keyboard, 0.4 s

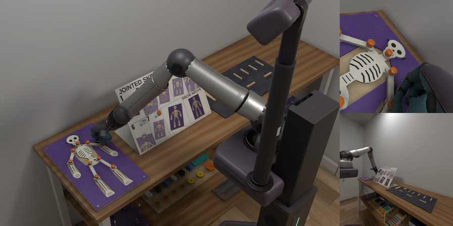R -286 1336 1310, -1 100 0, -87 -1 49, 0, tips 17 40 105, 20 51 106, 7 43 74, -10 40 66, -21 39 60. Base. Camera 1364, 0 66 75, 100 0 0

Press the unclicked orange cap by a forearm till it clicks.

> d1 thumb 0 -2 0
